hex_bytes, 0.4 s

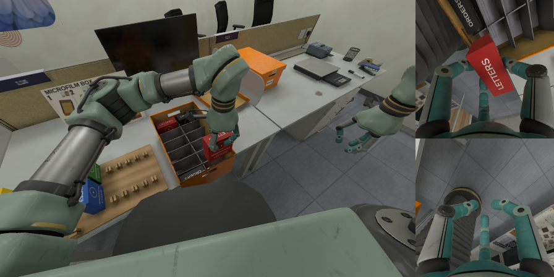R 487 394 281, -1 100 -2, 64 -1 -76, 28, tips 0 -22 147, 19 11 147, -19 11 147. L 39 379 280, 1 100 -2, -51 3 86, 43, tips 0 41 147, 22 -12 145, -17 -13 145. Base. Head -10 52. Camera 624, 0 79 61, 100 0 0

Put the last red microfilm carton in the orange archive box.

800800800800800800CD28008008008008008008008008007F7844B4D9247F27E8CEB800800800800800800800800800800800800800800
